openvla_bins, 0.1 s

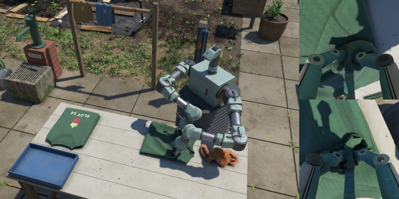R 213 235 1931, -33 63 71, 92 4 39, 6, tips 0 -11 144, 9 5 143, -10 7 144. L 170 343 1815, -33 63 70, -27 65 -71, 7, tips 0 12 144, 10 -5 143, -10 -5 144. Base. Camera 1523, 1 -73 -68

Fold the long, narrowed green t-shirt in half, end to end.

129 128 128 127 130 126 105 128 125 128 132 130 128 125 130 128 128 129 127 127 129 126 105 128 131 128 132 126 128 125 126 128 128 128 128
